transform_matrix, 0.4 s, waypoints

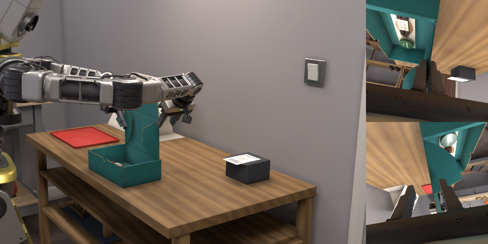R 540 -117 1016, -10 67 -74, -99 -16 0, 45. L 485 133 956, 11 -67 -74, 99 15 1, 5. Base. Camera -173 -1682 1423, 43 87 -23, 90 -44 1
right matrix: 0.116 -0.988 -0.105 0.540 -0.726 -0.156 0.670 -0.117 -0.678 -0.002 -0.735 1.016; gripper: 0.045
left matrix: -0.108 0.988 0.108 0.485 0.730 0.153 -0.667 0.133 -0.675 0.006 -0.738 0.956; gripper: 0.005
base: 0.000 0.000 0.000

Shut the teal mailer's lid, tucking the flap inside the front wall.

right matrix: 0.113 -0.988 -0.109 0.574 -0.702 -0.157 0.694 -0.073 -0.703 -0.001 -0.711 1.068
left matrix: -0.116 0.988 0.103 0.485 0.738 0.155 -0.657 0.134 -0.665 0.000 -0.747 0.949; gripper: 0.001
